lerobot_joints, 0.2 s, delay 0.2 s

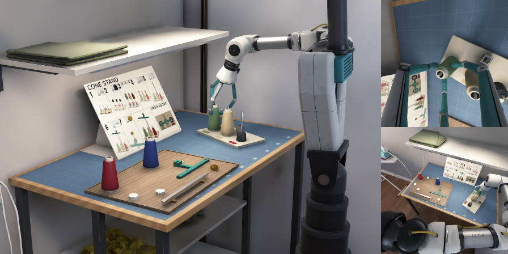R joints 91 81 -93 79 -94 61 34, 598 -586 98, 36 -8 -93, -76 56 -34, 40, tips 0 -25 199, 24 14 199, -24 13 199. Torso joints 293. Camera -316 1637 772, 40 -87 -30, -91 -42 0
{"j1.pos": 90.6, "j2.pos": 80.7, "j3.pos": -93.0, "j4.pos": 78.6, "j5.pos": -94.1, "j6.pos": 61.4, "j7.pos": 34.2, "grip.pos": 23, "thumb_x.pos": 0.0, "thumb_y.pos": -24.8, "thumb_z.pos": 198.5, "index_x.pos": 23.5, "index_y.pos": 14.0, "index_z.pos": 199.0, "middle_x.pos": -23.6, "middle_y.pos": 13.1, "middle_z.pos": 199.3, "t1.pos": 293.0}

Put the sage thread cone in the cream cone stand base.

{"j1.pos": 91.7, "j2.pos": 81.3, "j3.pos": -92.2, "j4.pos": 79.6, "j5.pos": -94.5, "j6.pos": 63.4, "j7.pos": 34.5, "grip.pos": 35, "thumb_x.pos": 0.0, "thumb_y.pos": -37.7, "thumb_z.pos": 198.8, "index_x.pos": 35.4, "index_y.pos": 20.5, "index_z.pos": 199.1, "middle_x.pos": -34.3, "middle_y.pos": 19.7, "middle_z.pos": 199.3, "t1.pos": 293.0}
